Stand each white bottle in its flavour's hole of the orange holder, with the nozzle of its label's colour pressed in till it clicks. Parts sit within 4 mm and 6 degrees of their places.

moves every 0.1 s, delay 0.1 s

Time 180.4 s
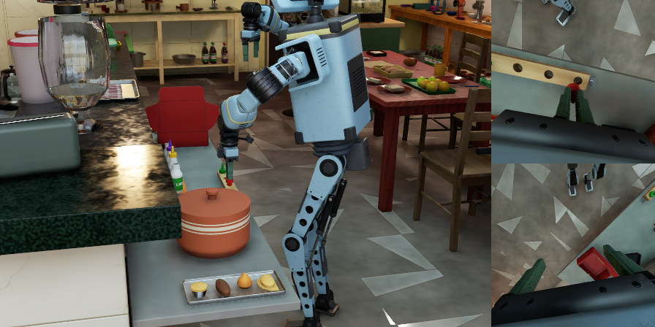C520 R507633972500600499460499408110e556611999 L484715811500600500521500402011e515616757

L461472527
L460473527
L460474528
L459476529e466499523
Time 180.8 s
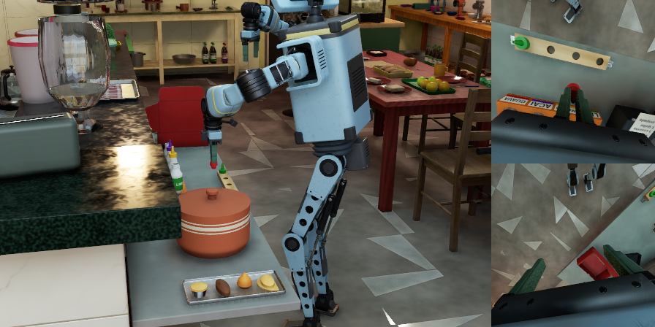C520 R507633972500600499460499408110e556611999 L468702822500600500521500402011e505618762

L459477529
L458477529
L459477529
L460478529
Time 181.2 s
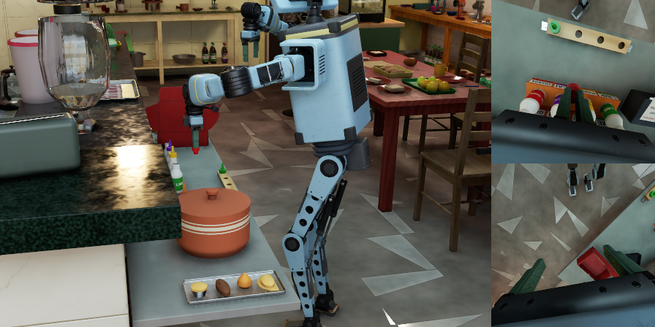C520 R507633972500600499460499408110e556612999 L450692834500600500521500402010e491617773

L459478529
L459480528e474493536
L463485525e478493534
L470490521
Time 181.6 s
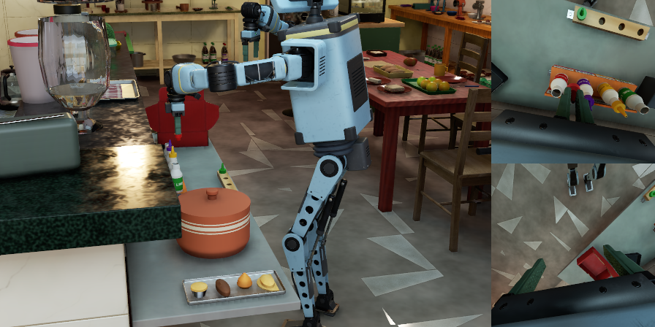C520 R507633972500600499460499408110e556612999 L432683847501600500521500402010e478615788

L482499513
L492505505
L498508501
L500507500
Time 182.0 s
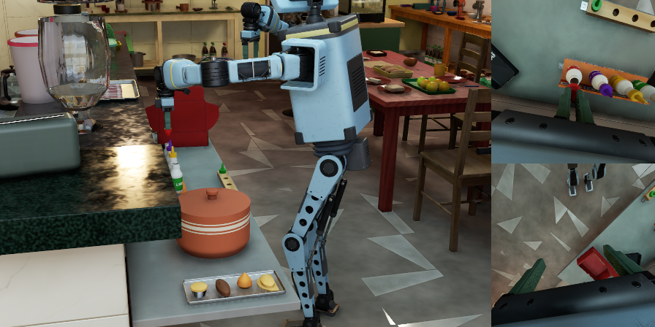C520 R507634972500600499460499408110e556612999 L423681853500600500521500402010e473615797

L500504500
L500502500
hold
hold
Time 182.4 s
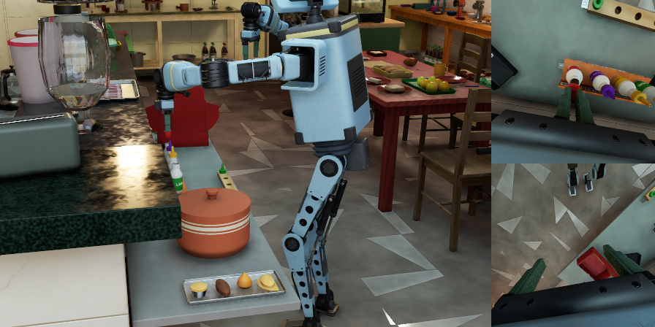C520 R507633972500600499460499408110e556612999 L423683853500600500521500402010e473615797

hold
L501507499
L501514498
L501518498
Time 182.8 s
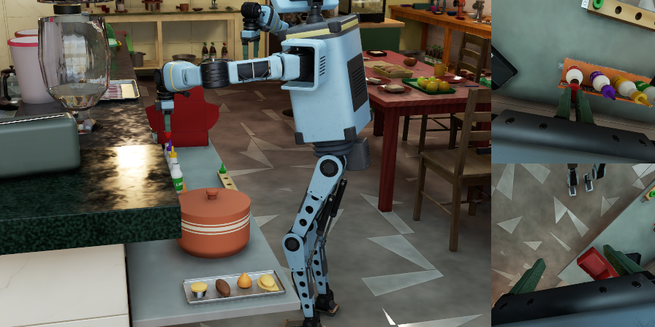C520 R507633972500600499460499408110e556612999 L423684853500600500521500402010e473616797

L500517499
L500516500
L500513500
L500508500
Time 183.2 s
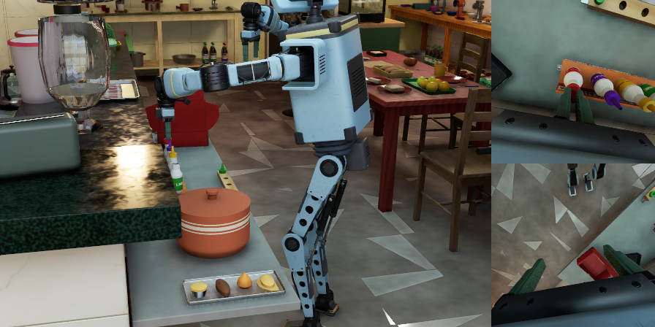C520 R507633972500600499460499408110e556612999 L423691852500600500521500402010e473619797

hold
hold
hold
hold
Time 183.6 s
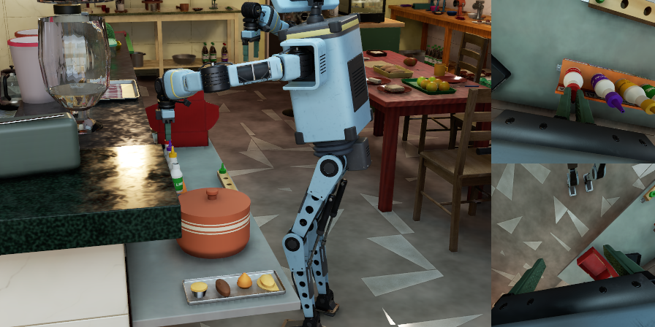C520 R508634972500600499460499408110e556612999 L423692852500600500521500402010e473619798

hold
L500510499
L500515499
L501520499
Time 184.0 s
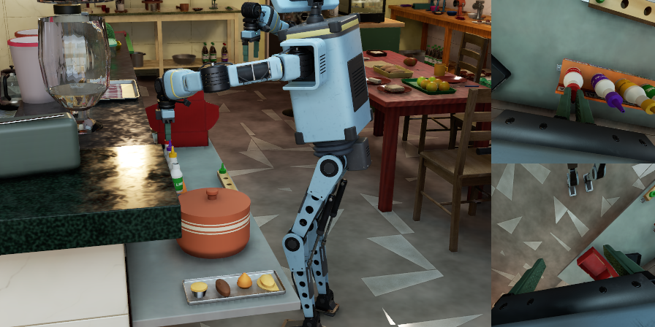C520 R508633972500600499460499408110e556612999 L423692852500600500521500402010e473619798

L501524499
L501524499
hold
L501519499
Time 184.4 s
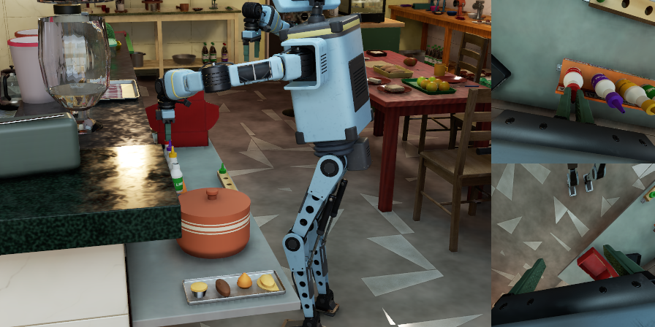C520 R508634972500600499460499408110e556612999 L423692852499600500521500402010e473620798

L501514499
L500508499
L500502499
L500497500
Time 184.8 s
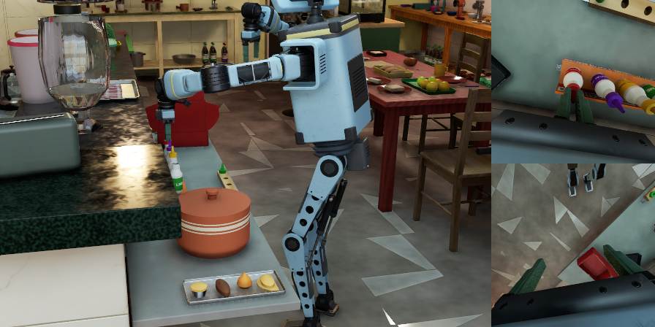C520 R508634972500600499460499408110e556612999 L423692852500600500521500402010e473620798

L501493500
L500492500
hold
hold
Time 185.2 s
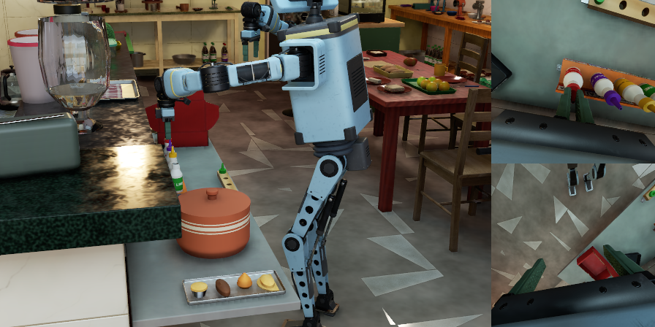C520 R507633972500600499460499408110e556611999 L423690852500600500521500402010e473619797

hold
hold
hold
hold
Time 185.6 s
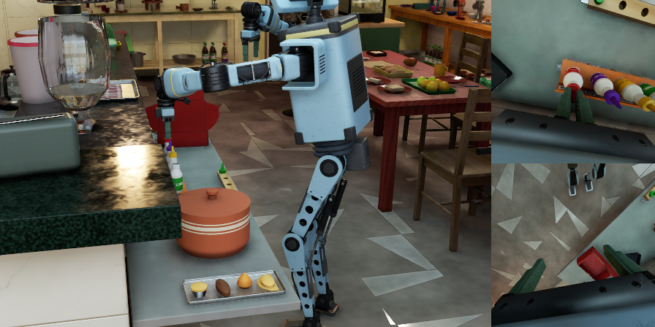C520 R507633972500600499460499408110e556611999 L423690852500600500521500402010e473619797

hold
hold
hold
L501502500
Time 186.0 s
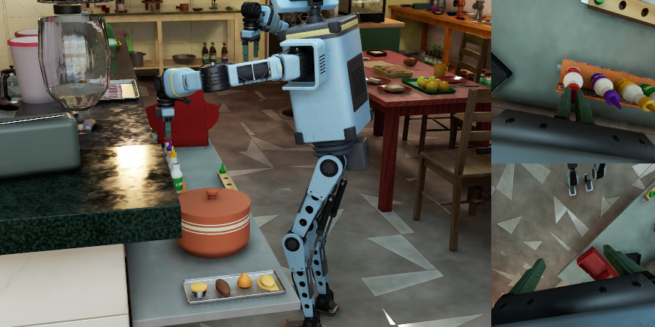C520 R507633972500600499460499408110e556611999 L423690852500600500521500402010e473619797

hold
L500501500
hold
hold
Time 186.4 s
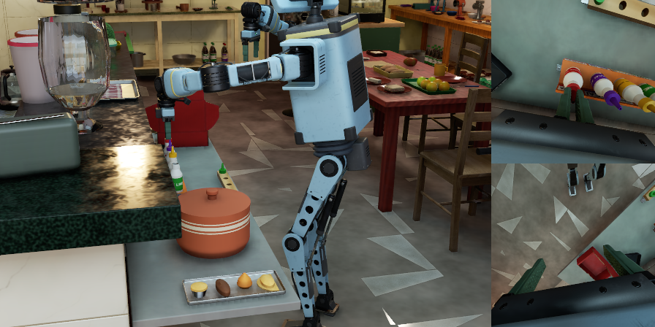C520 R507633972500600499460499408110e556611999 L423691852500600500521500402010e474619797

L500505500
L500509500
hold
L500502500500500500510
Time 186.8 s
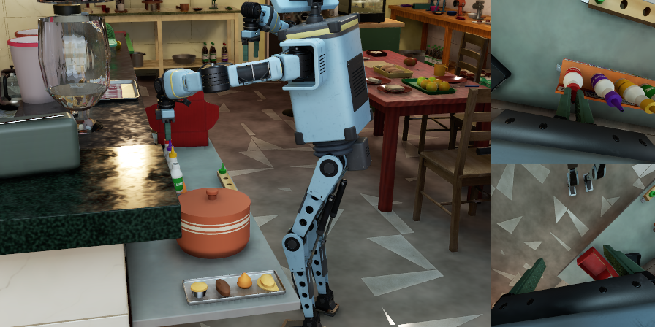C520 R507633972500600499460499408110e556612999 L423692852500600500521500402010e473620798

hold
hold
hold
hold
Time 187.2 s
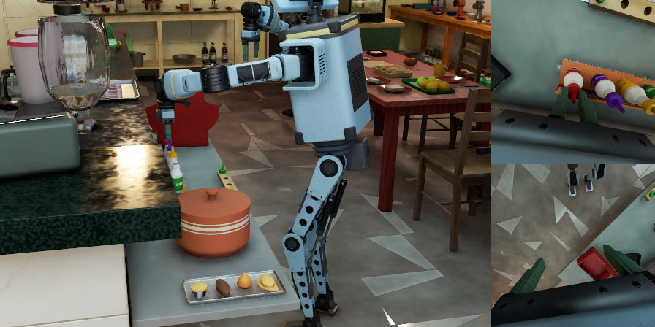C520 R507633972500600499460499408110e556612999 L423692852500600500521500402020e473620798

hold
L500493499
L502484500500500500527
L510480501e503488493
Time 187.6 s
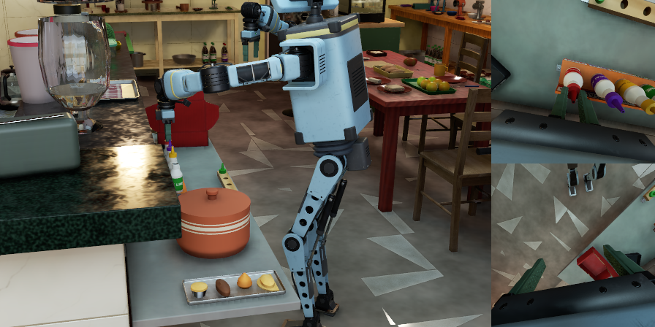C520 R507634972500600499460499408110e556612999 L423692852500600500521500402020e473619797

L521483502
L534491502
L545500503
L550506504
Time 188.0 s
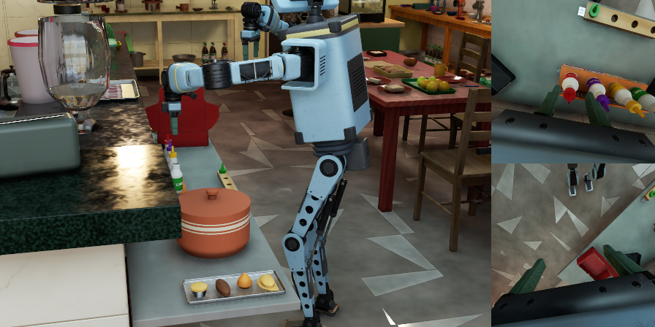C520 R507633972500600499460499408110e556611999 L432685853500600500521500402047e476616792

L550509505
L548514505
L547518505
L543525505
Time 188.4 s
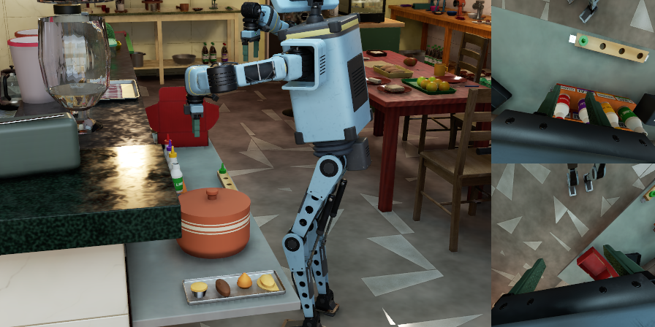C520 R507633972500600499460499408110e556611999 L454689855500600500521500402047e480617785

L539531505e500510502
L533536506e497512506
L528538506
L520535504
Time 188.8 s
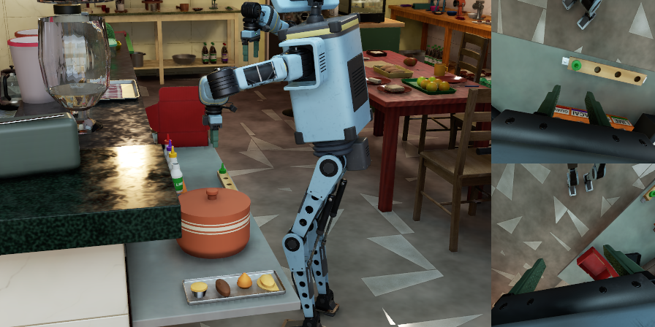C520 R507633972500600499460499408110e556611999 L471701857500600500521500402047e481622786

L513528502
L506518501
L502511500
L500508501
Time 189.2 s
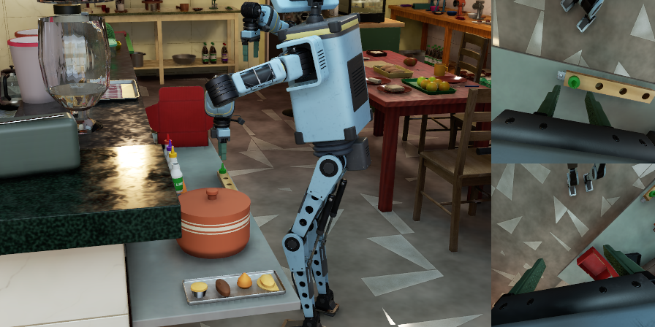C520 R507633972500600499460499408110e556611999 L477714858500600500521500402047e480628789

L500507500
L500504500
hold
hold
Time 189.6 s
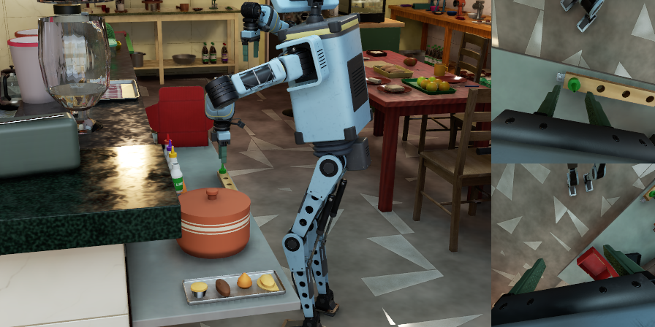C520 R507633972500600499460499408110e556611999 L477716859500600500521500402047e479629789

hold
hold
hold
hold
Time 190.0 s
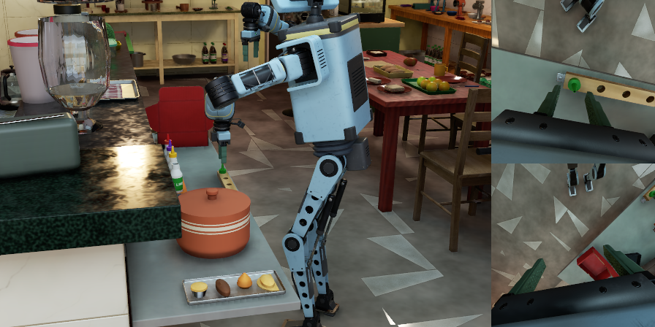C520 R507633972500600499460499408110e556611999 L477716859500600500521500402047e479629790

L499499500
hold
hold
hold
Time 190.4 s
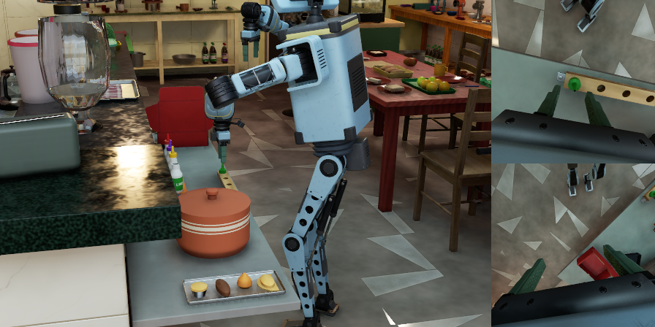C520 R507633972500600499460499408110e556611999 L477716859500600500521500402047e479629789

L500507499500500500473
L500514498
L500518499
L500517500
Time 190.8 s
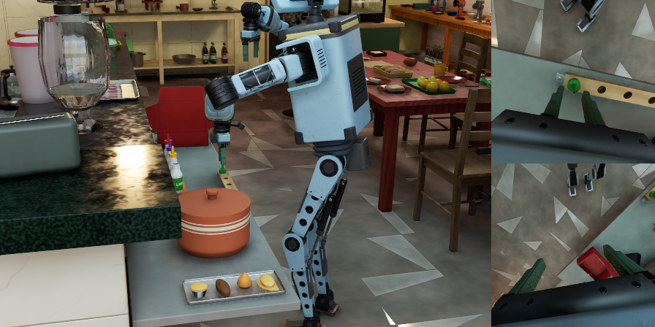C520 R507633972500600499460499408110e556611999 L477719858500600500521500402027e479631790

L500515500
L501511500
L501506500
L500502500
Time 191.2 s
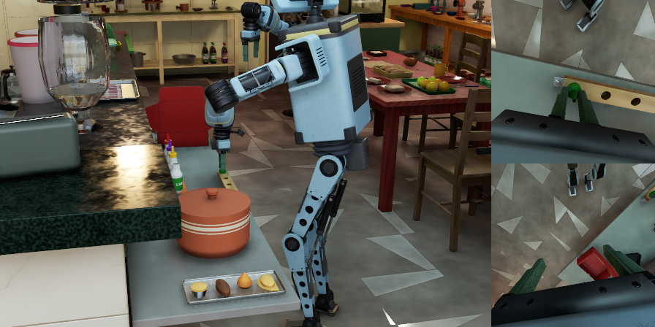C520 R507633972500600499460499408110e556611999 L477725858500600500521500402020e479634792

L500502500500500500480
hold
hold
hold
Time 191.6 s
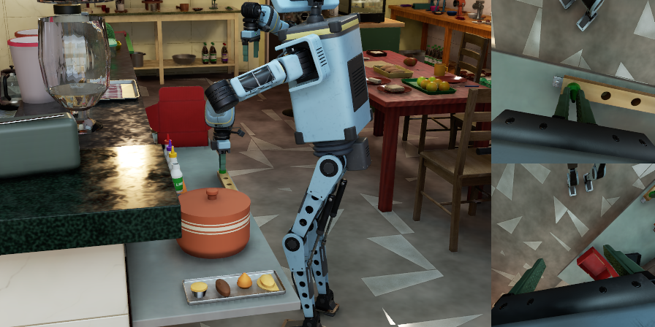C520 R507633972500600499460499408110e556611999 L477725858500600500521500402012e479634792

hold
hold
L500493500
L499482499e500489494
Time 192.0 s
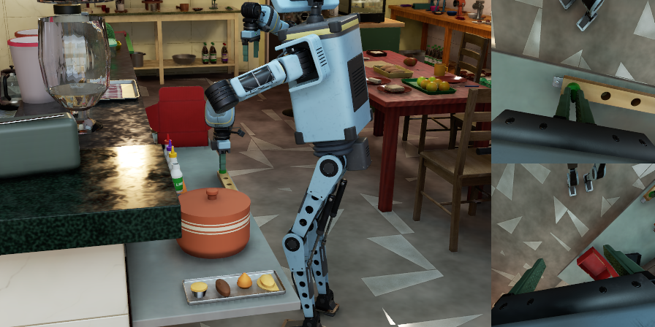C520 R507634972500600499460499408110e556611999 L477725858500600500521500402011e479634792

L494472492e504482487
L489468482e510479479
L482467472
L478469464
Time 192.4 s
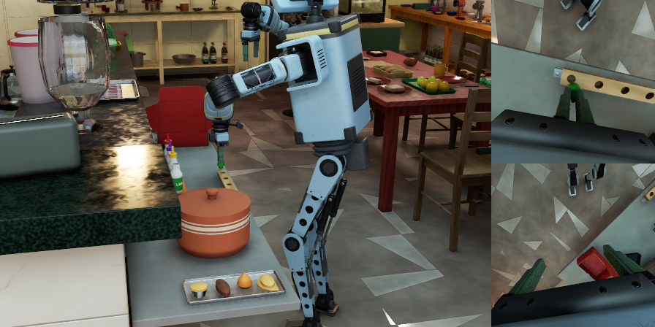C520 R507633972500600499460499408110e556611999 L474715855500600500521500402011e481627786

L476470460
L475471459
L475474459
L474476457
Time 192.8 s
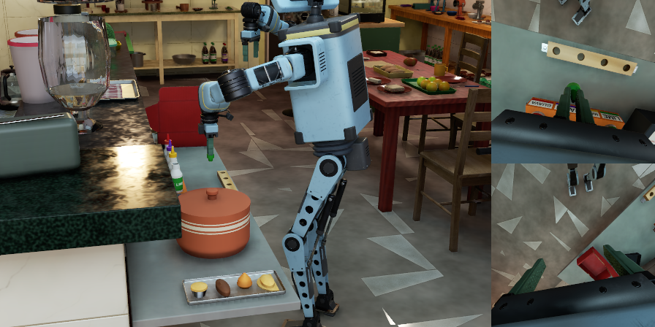C520 R507633972500600499460499408110e556611999 L465702838500600500521500402011e492619772

L474478457
L474478457
L474478457
L473478458
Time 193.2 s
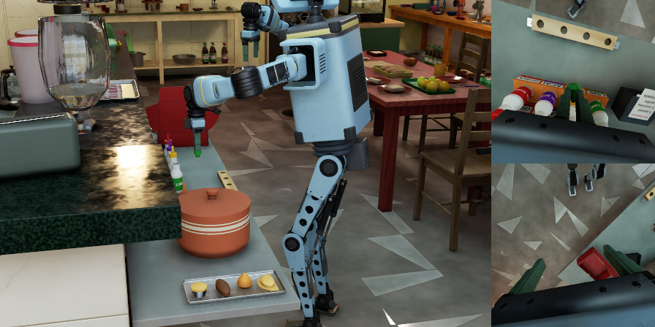C520 R507633972500600499460499408110e556611999 L453691819500600501521500402011e502616764

L473479457
L474481458
L477486463
L481491469499500500500
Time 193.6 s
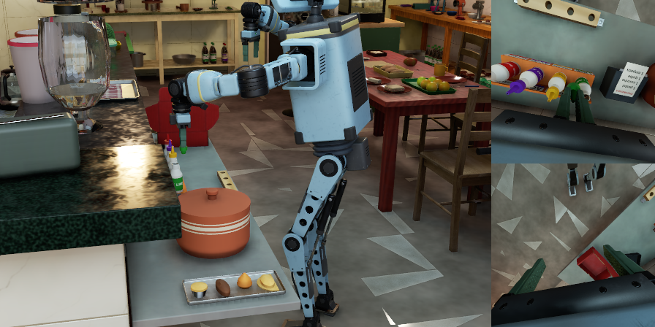C520 R507633972500600499460499408110e556611999 L442682801500600501521501402011e506614761

L488499481
L494505492
L498507498
L500507499
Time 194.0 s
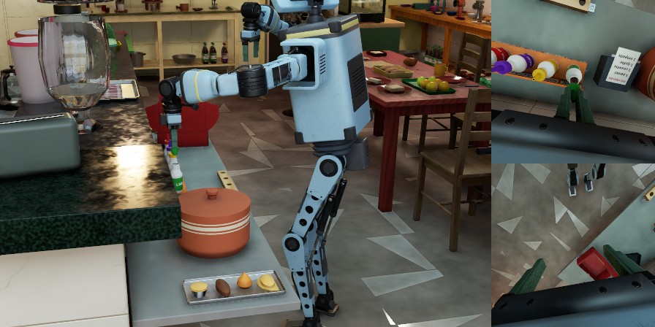C520 R507633972500600499460499408110e556611999 L436681792500600500521500402011e505614762

hold
L500502500
hold
hold
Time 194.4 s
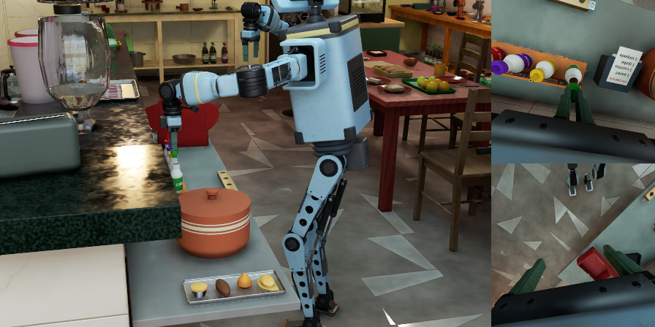C520 R507633972500600499460499408110e556611999 L436683791500600500521500402011e505615762

hold
hold
L501507500
L501515500
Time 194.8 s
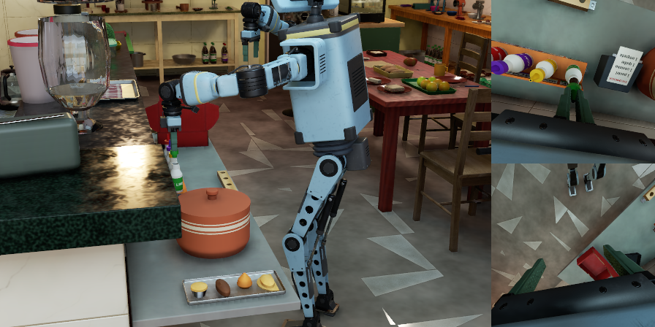C520 R507633972500600499460499408110e556611999 L436683791500600500521500402011e505615762

L500518500
L500517500
L500516500
L500513500
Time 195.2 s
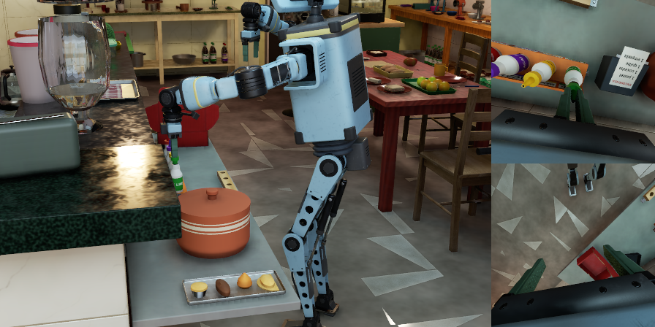C520 R507633972500600499460499408110e556611999 L437690791500600500521500402011e504616763

L501508500
hold
hold
L500505499
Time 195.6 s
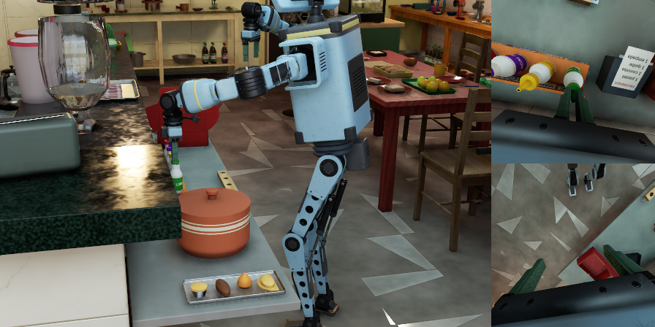C520 R508633972500600499460499408110e557611999 L437692791499600500521500402011e504616763

hold
hold
L500510500
L500515500
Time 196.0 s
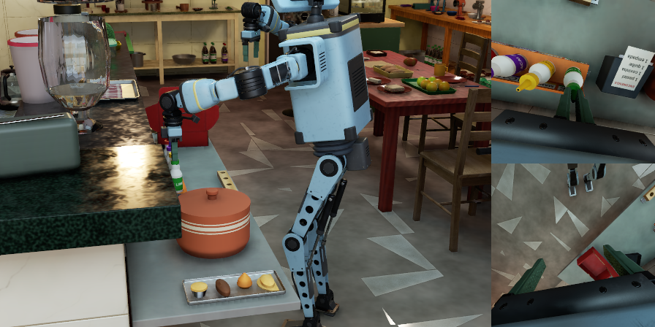C520 R508634972500600499460499408110e556611999 L436692791500600500521500402011e504616763

L501519499
L501523499
L500523500
hold
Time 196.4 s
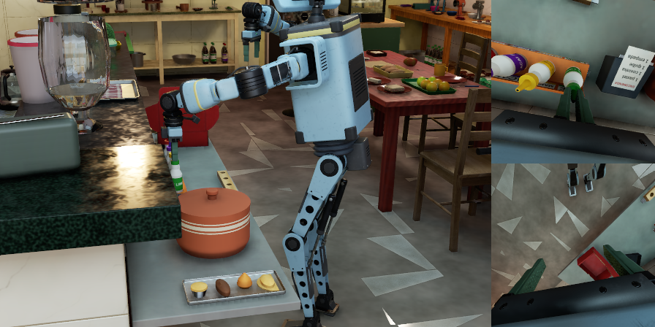C520 R508634972500600499460499408110e557611999 L436692791499600500521500402011e504616763

L501518500
L501513499
L500507499
L500502500
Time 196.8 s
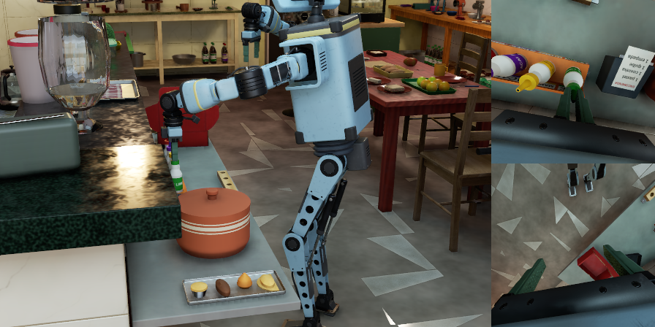C520 R508634972500600499460499408110e556612999 L436692791499600500521500402011e504616763

L500496500
L500492500
L500492500
hold
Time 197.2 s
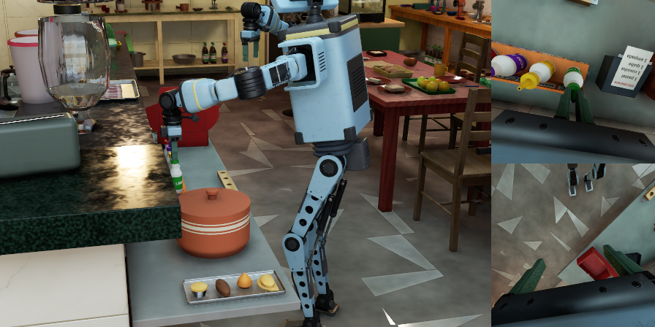C520 R507633972500600499460499408110e556611999 L436691791500600500521500402011e504616763

hold
hold
hold
hold
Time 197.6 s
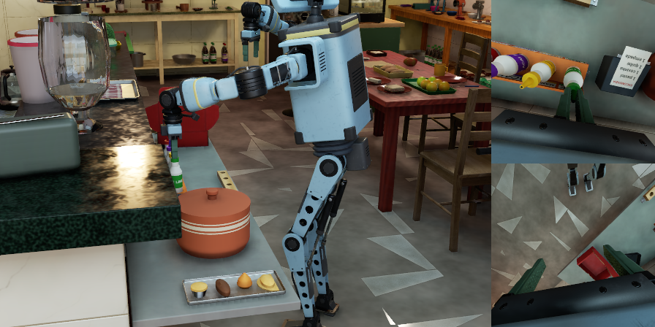C520 R507633972500600499460499408110e556611999 L436690791500600500521500402011e504616763

hold
L501505500
L500509500
L500507500
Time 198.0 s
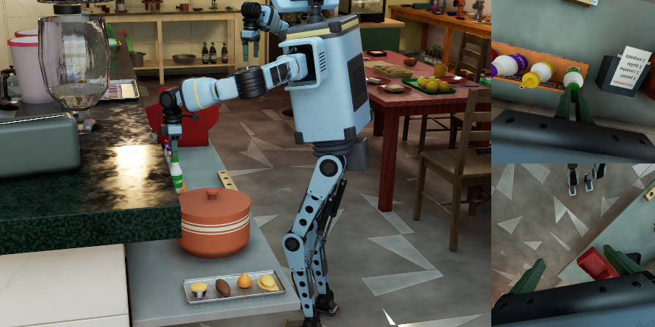C520 R507633972500600499460499408110e556611999 L437691791500600500521500402011e504616763

L500502500500500500510
hold
hold
hold
